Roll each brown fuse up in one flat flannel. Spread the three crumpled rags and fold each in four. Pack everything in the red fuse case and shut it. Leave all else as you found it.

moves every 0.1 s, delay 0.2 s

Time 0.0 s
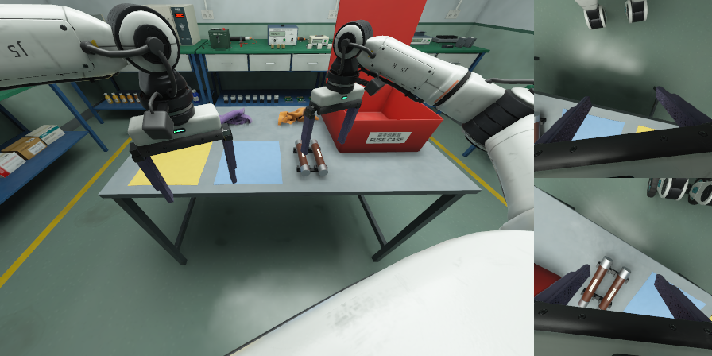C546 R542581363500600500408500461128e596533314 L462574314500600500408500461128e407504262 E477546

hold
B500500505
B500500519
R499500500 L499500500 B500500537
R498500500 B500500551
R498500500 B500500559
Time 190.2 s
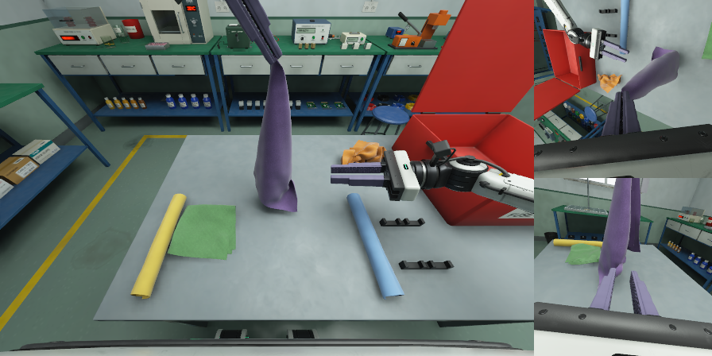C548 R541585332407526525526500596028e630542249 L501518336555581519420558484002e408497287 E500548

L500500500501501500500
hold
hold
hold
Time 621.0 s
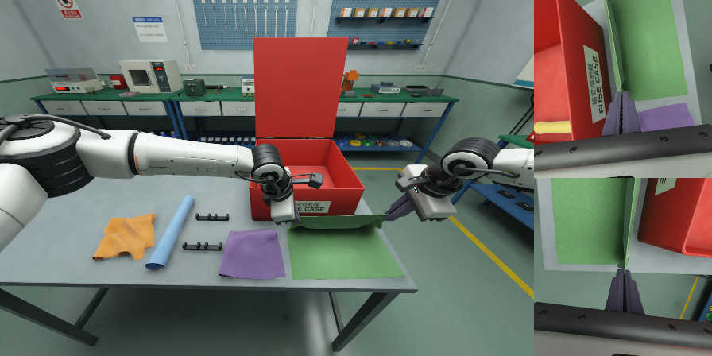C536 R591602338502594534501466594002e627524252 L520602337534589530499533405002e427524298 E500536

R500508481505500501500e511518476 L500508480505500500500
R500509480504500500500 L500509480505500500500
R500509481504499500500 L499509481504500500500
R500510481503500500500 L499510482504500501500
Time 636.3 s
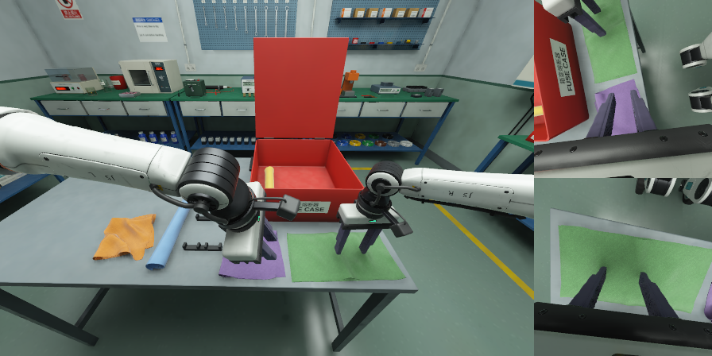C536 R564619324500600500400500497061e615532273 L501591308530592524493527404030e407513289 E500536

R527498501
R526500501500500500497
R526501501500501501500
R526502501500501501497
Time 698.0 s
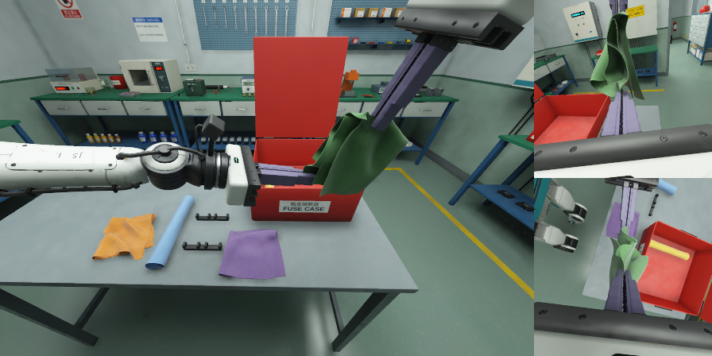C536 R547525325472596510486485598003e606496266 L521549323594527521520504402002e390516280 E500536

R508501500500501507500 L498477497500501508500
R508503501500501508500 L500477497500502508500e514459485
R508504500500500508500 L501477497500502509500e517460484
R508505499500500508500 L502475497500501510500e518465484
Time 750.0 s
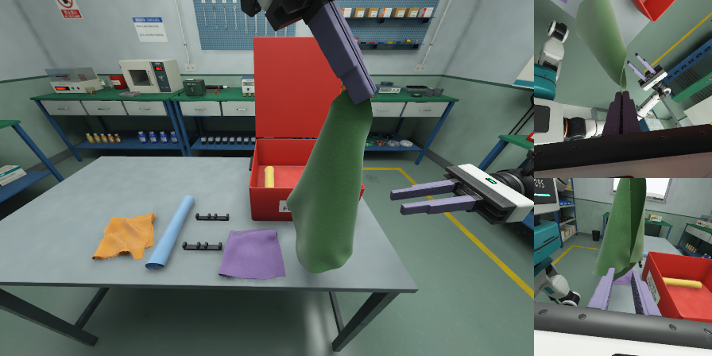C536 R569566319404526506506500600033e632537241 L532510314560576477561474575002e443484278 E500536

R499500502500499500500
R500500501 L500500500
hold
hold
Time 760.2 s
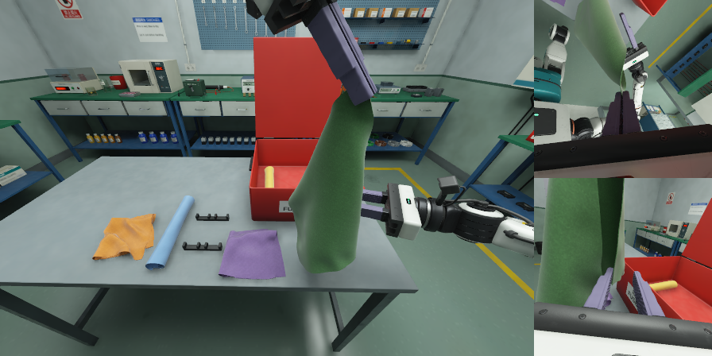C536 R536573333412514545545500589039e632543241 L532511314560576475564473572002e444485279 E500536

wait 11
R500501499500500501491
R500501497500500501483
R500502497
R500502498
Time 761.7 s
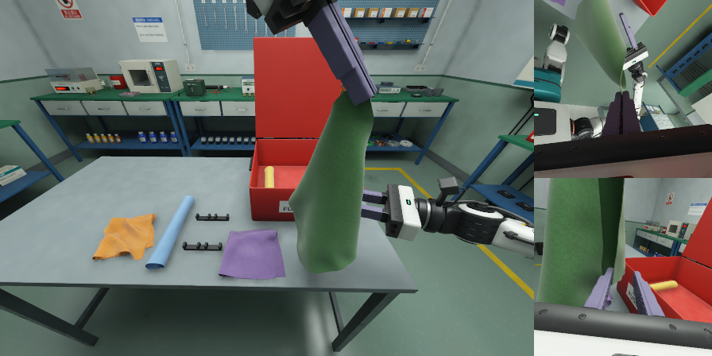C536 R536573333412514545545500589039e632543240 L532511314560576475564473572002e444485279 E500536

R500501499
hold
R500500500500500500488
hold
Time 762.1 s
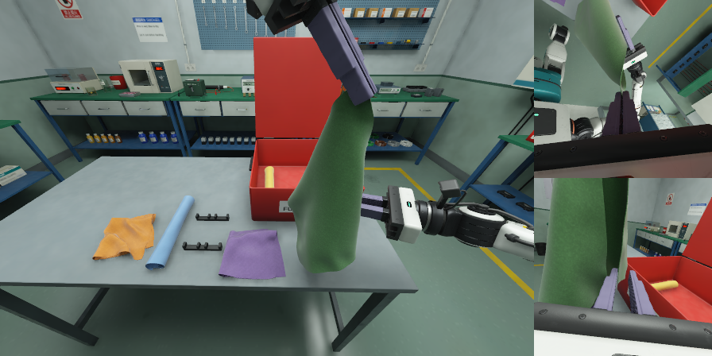C536 R536574332412514545545500589022e632543240 L532511314560576475564473572002e444485279 E500536

R500500500500500500490
hold
hold
hold
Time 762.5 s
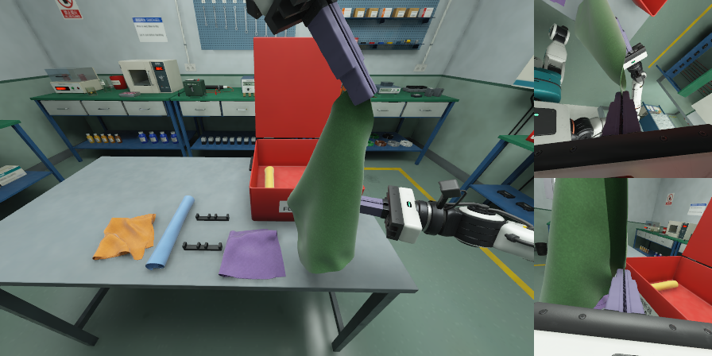C536 R536574332412514545545500589002e632543240 L532511314560576475564473572002e444485279 E500536

hold
hold
hold
hold
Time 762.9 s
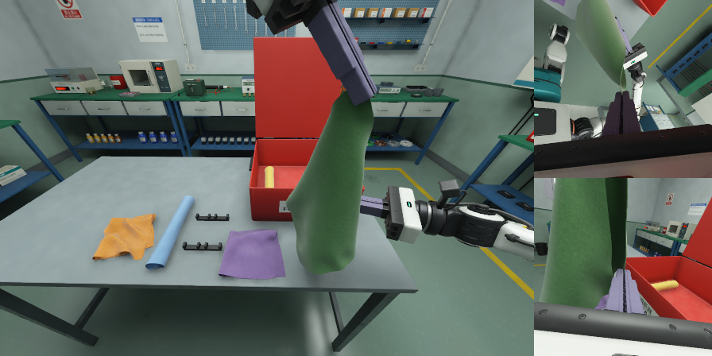C536 R536574332412514545545500589002e632543240 L532511314560576475564473572002e444485279 E500536

R503498498500499498500 L499501500504504500500
R506495496500498496500 L497502499508507499500
R508494495500497495500 L496502499509508499500
R509494495500497494500 L495501499510509499500
R511494495500498494500 L495501499511510499500
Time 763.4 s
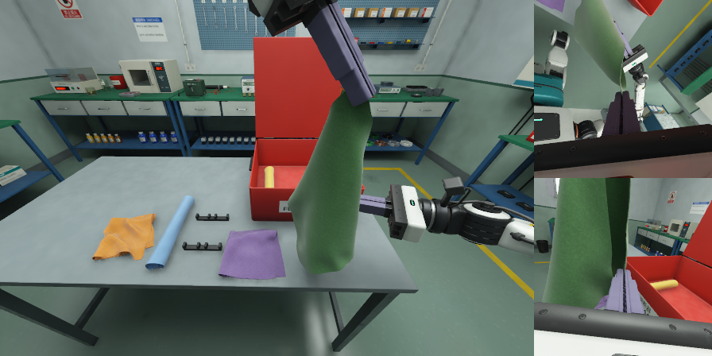C536 R538572331411517543543499590002e633541238 L531511314559578477569467565002e443484278 E500536

R511493495500498494500 L495502499511510499500
R510492494500497493500 L495502499511511499500
R511491494499497493500 L495502499512512498500
R512491494499497493500 L495503499512512499500
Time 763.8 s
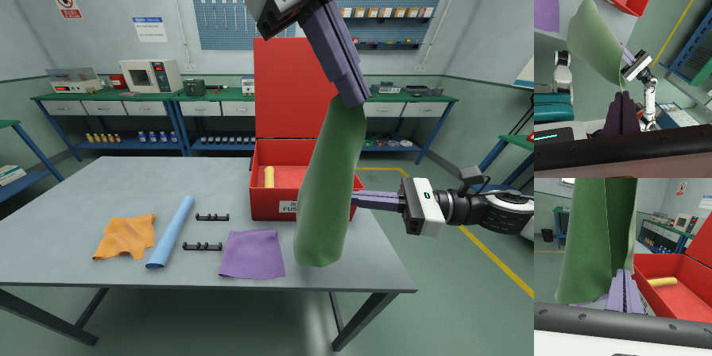C536 R543570329412525540540495592002e634539235 L529512314557580481577457548002e440483277 E500536

R512491494500497493500 L494503499512512500500
R513492494500497493500 L495502498513513500500
R513492493499497492500 L495502498513513500500
R513491493499497492500 L495503499512513500500
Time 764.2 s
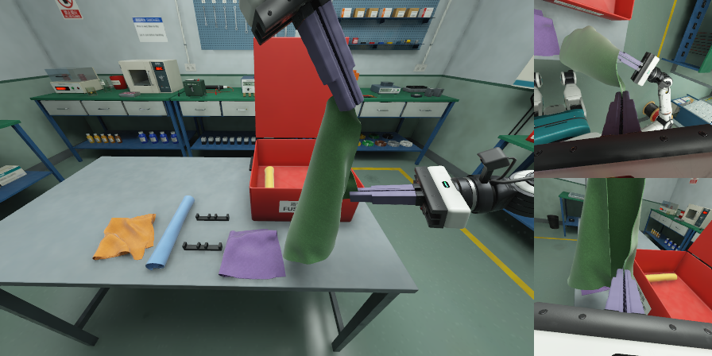C536 R548566326414535536535491593002e634537232 L527513313555583486583449524002e436482276 E500536

R512491493499497492500 L495504499512514500500
R512492493499497492500 L496504499511514500500
R513492493499497492500 L496503499511513501500
R512491493499498493500 L496504498511513501500
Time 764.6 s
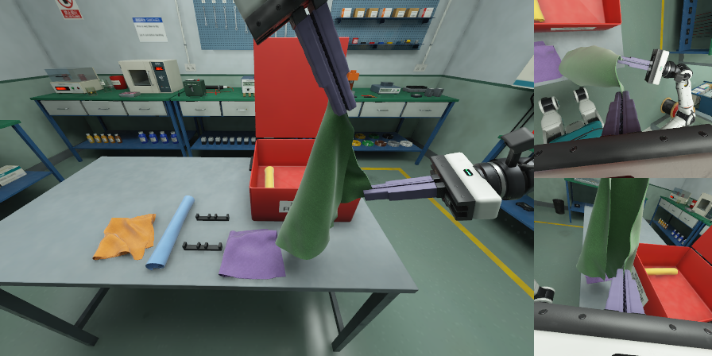C536 R554562323417546532530489595002e635536231 L525515312552585491585447496002e433481276 E500536

R512492493499498492500 L497504497511513501500
R512492493500498492500 L497505498510513501500
R512492493499498491500 L497505498510513502500e498498497
R512491493499498491500 L498506497510514502500e498498497
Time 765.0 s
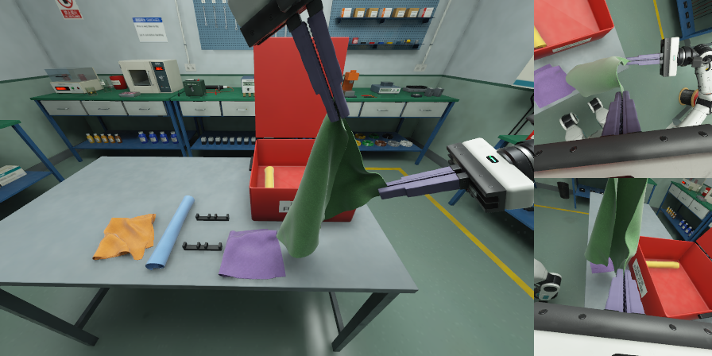C536 R559558320422556528525487596002e635535230 L523516312550587495582451471002e430481275 E500536

R513491492499498490500 L498507496510514502500
R514491491499498490500 L498509496510514502500
R514490491499498490500 L498510496510515503500
R514490491499498489500e498492503 L498510496510516503500
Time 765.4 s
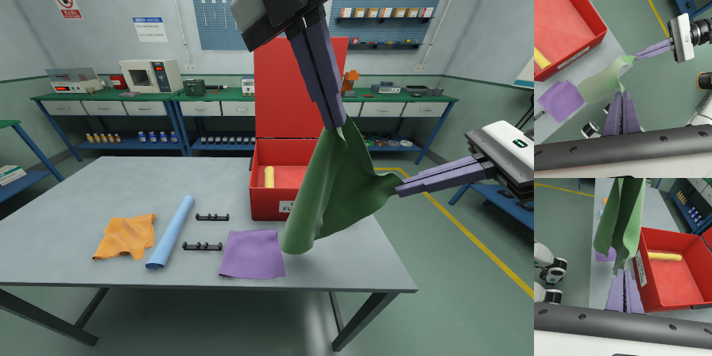C536 R565554316431567526521485597002e634534232 L522519310546589498575460447002e429481275 E500536

R514491491499499489500 L498510495510516503500
R514490491499499489500 L498511495509515503500
R514491491499498488500 L498512495509515503500
R514491492499498488500 L498512495509515503500
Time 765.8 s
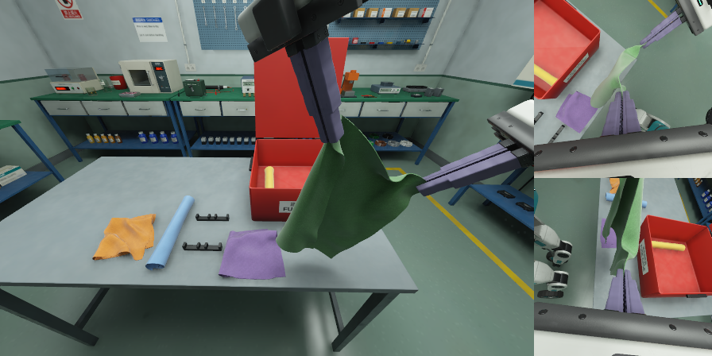C536 R572550312442578523517483597002e634531233 L521524308542591502561473425002e428481275 E500536

R514491491499499489500 L498511495509515504500
R514491491499499489500 L499511494508515504500
R513491491499499489500 L499511494507515504500
R512492492499499490500 L498511496507514503500
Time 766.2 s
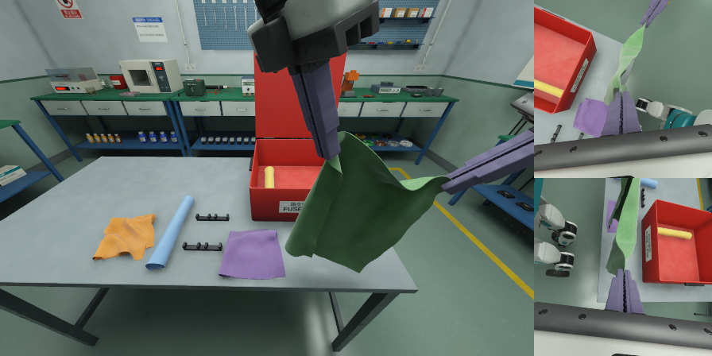C536 R578546308456587521512482598002e633528237 L521529306538592505543487410002e427482276 E500536

R512492492499499490500 L498511496507513503500
R511492493499499491500 L499509496506513503500
R510493493499499492500 L499509495506512503500e501500499
R510494494499499492500 L499509496505510503500e501499498
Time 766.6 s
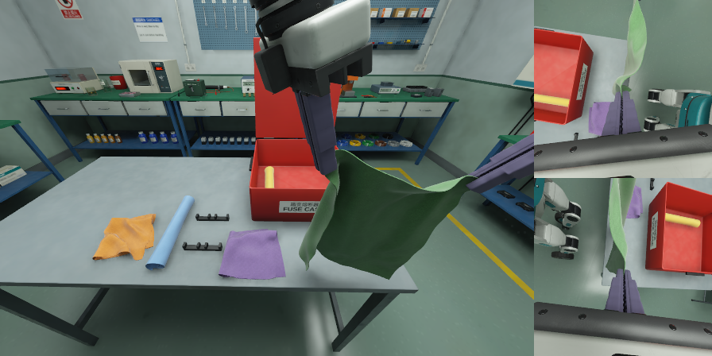C536 R583542304469593520508482598002e632525239 L520534304535594508523499403002e426484277 E500536

R509494494499500493500 L499507497505509503500
R507495495499500494500 L499506497504509502500
R506497496499499495500 L499505498503507502500
R503498498e499494499 L499502499501504501500
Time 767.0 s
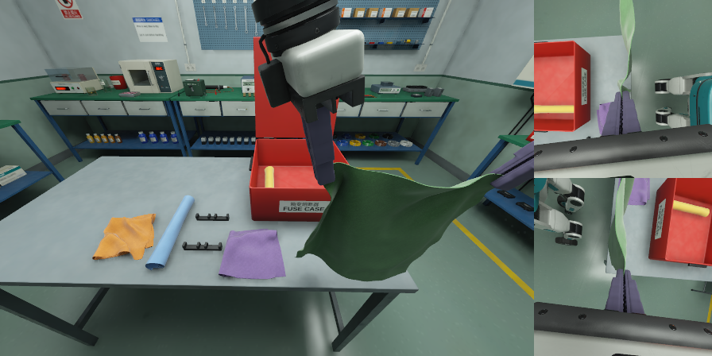C536 R587539302480596518505482598002e631523241 L520537302532594510507508401002e426483277 E500536

R501499500500500499500e500497498 L500501499
hold
hold
hold
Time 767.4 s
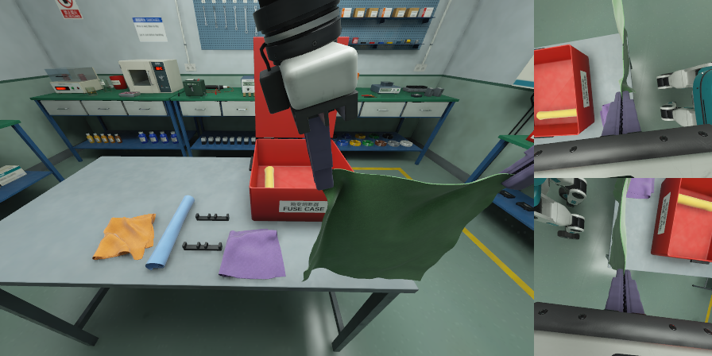C536 R589538301483597518504483598002e631521241 L519538302531595510502510400002e426484277 E500536

hold
hold
hold
hold
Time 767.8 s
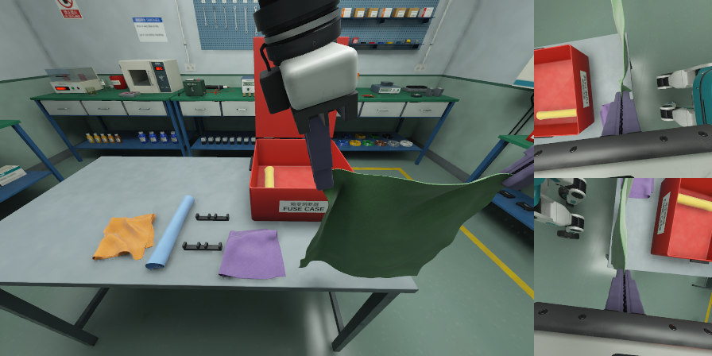C536 R589538301483597518504483598002e631521241 L519538302531595510502509400002e426484277 E500536

hold
hold
hold
hold
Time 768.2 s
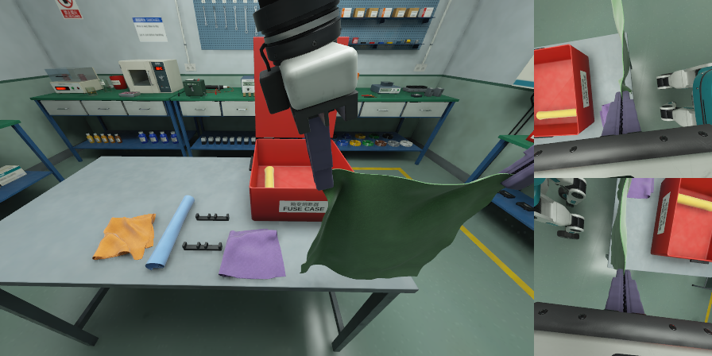C536 R589538301483597518504483598002e631521241 L519538302531595510502509400002e426484277 E500536

hold
hold
hold
hold
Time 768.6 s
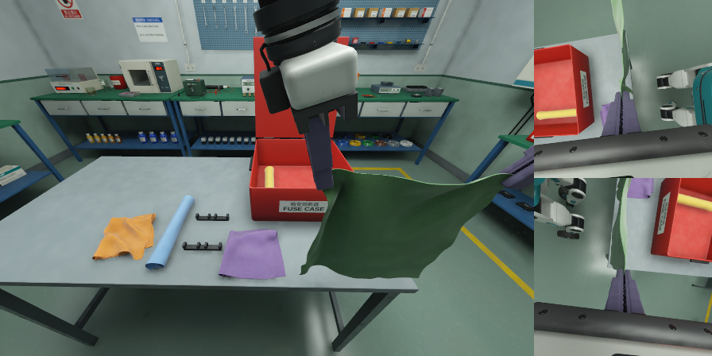C536 R589538301483597518504483598002e631521241 L519538302531595510502509400002e426483277 E500536

hold
hold
hold
hold
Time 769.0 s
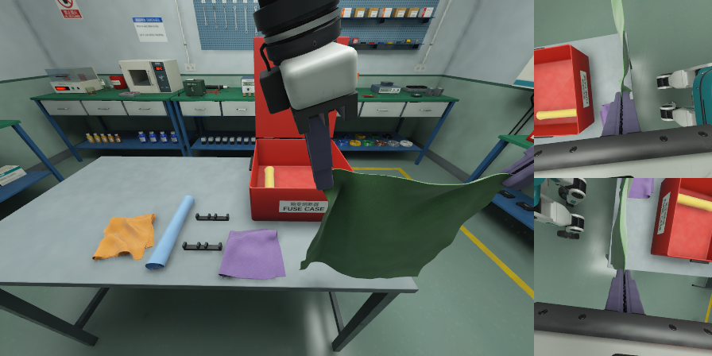C536 R589538301483597518504483598002e631521241 L519538302531595510502509400002e426483277 E500536

hold
hold
hold
hold
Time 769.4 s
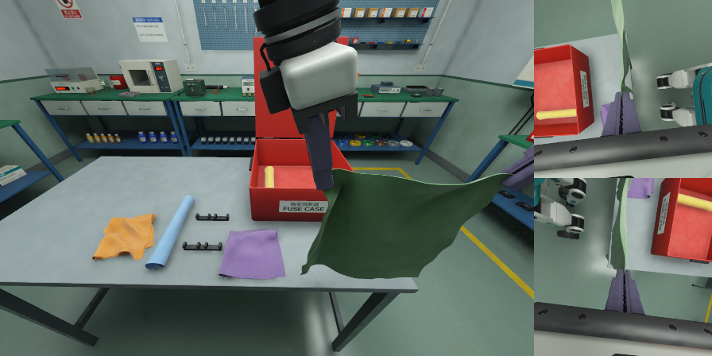C536 R589538301483597518504483598002e631521241 L519538302531595510502509400002e426483277 E500536

hold
hold
hold
hold
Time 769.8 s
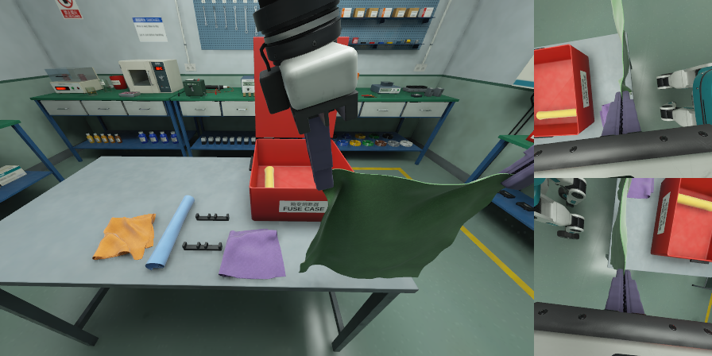C536 R589538301483597518504483598002e631521241 L519538302531595510502509400002e426483277 E500536

hold
R501505494501500499500 L500505494501501501500
R502511488501499497500 L499510489502501502500
R503514485502499496500 L499513486503501503500
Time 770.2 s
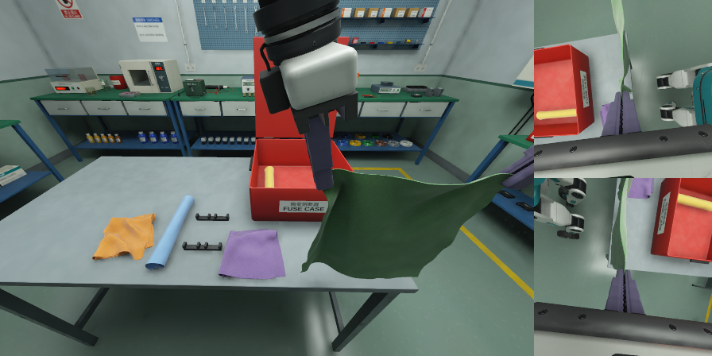C536 R589539301483597518504483598002e631522240 L519539302531595510502510400002e426483277 E500536

R503515485502499496500 L499515485502501503500
R502516486501499497500 L499517486501502503500
R501517489 L500517489501501502500
R501519492 L500519492
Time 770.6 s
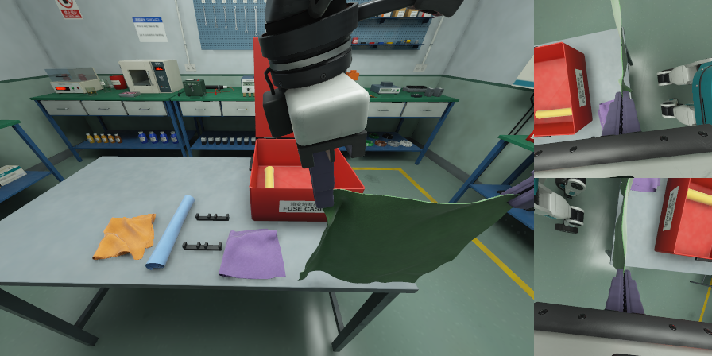C536 R590545295489597521502479598002e633527233 L519545295527595512500513401002e427482276 E500536

R501521495 L500521495
R500523496 L500523496
R500524497 L500524497e501502502
R500523497 L500523497
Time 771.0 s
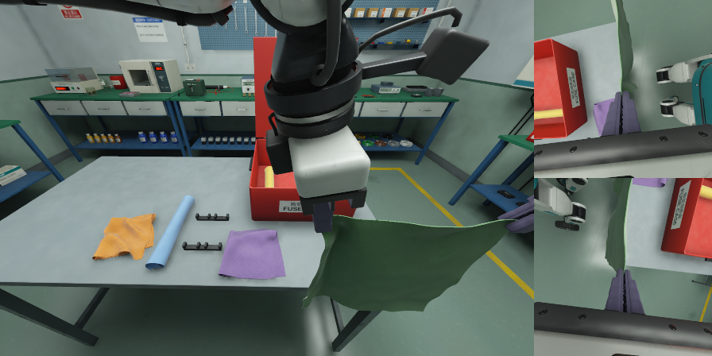C536 R590554291489597520501480598002e635532228 L519554292526596513499514401002e427483277 E500536

R500521498 L500521498
R500517499 L500517498
R500511500 L499512500
R500506504 L499506504
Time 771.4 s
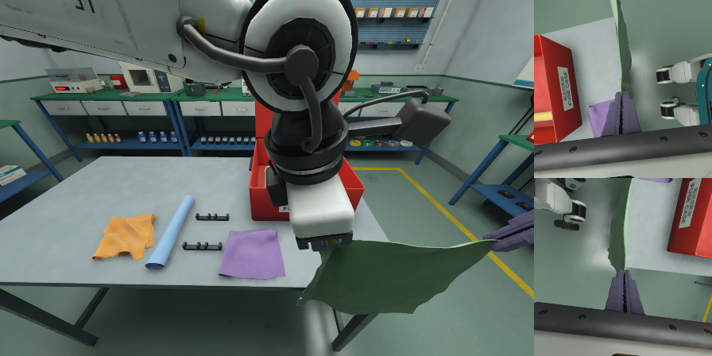C536 R590564290489597520501480598002e635535223 L519564291526596513499514401002e428484278 E500536

R500503509 L500503510
R500502517 L500501518
R500501524501500499500 L500501524
R500501528 L500501528
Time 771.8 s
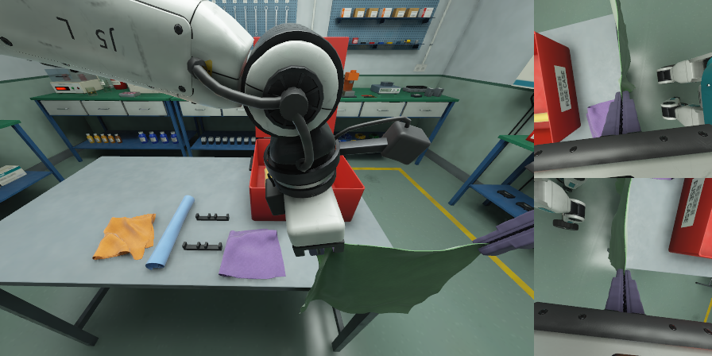C536 R590566293489597520501480598002e635534225 L519566294526596513499513401002e428486280 E500536

R500500530 L500501530
R500501529 L501501529
R500501528e495489519 L500501527
R500501525e496492516 L500501525
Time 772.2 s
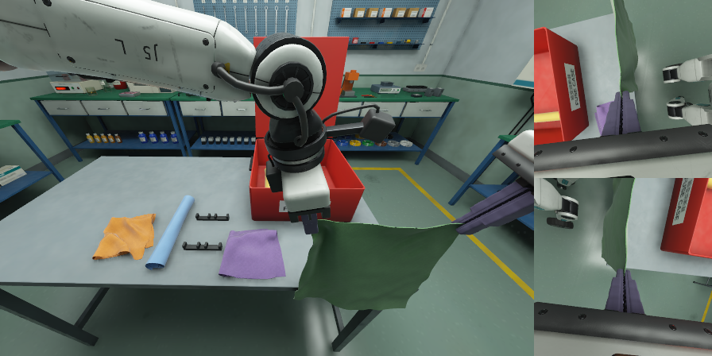C536 R590567305490597520501480598002e634531235 L519567306526596512499513401002e429491284 E500536

R500500523e496495515 L500501523
R500502522e495495516 L500502522
R500502522 L501502522
R500502522 L501502522
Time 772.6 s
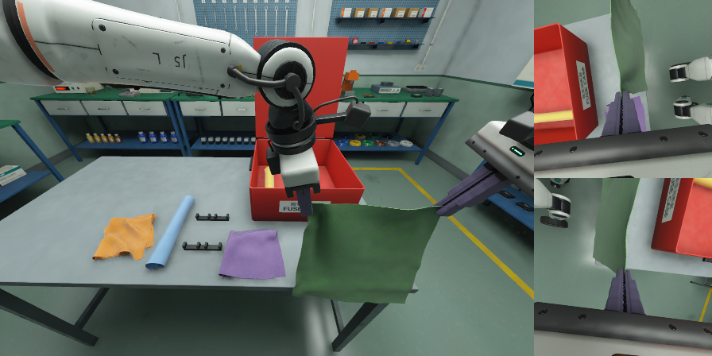C536 R590567316490597521501479598002e632528242 L519567317526596513499513401002e431495287 E500536

R501502521 L500502521
R501502520 L500502520
R500502519 L500502519
R500503518 L500502518
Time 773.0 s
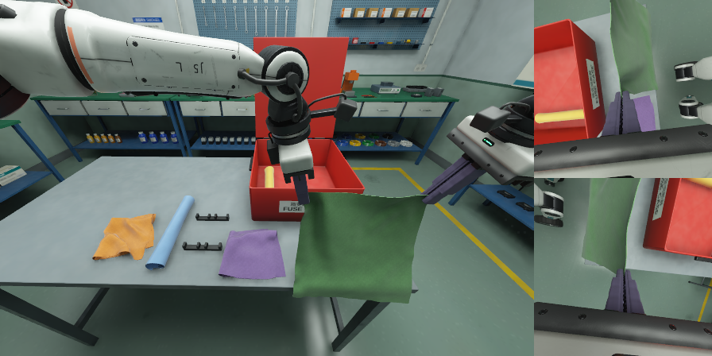C536 R591568326490597521501479598002e629526249 L519568327526596513499513401002e433499289 E500536

R500503517 L500503518
R500504516 L500505517
R500506516 L500506516
R500507515 L500507514e506505502
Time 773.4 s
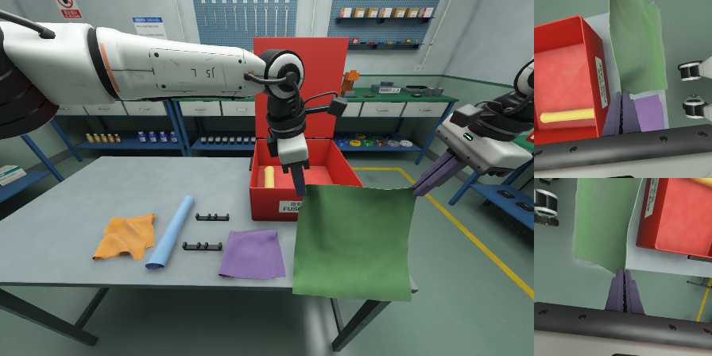C536 R591570334490597521501479598002e626525255 L519570335526596513499513401002e436503291 E500536

R500508514 L501507513
R500507512 L501507512
R500505509 L500506510
R500503505
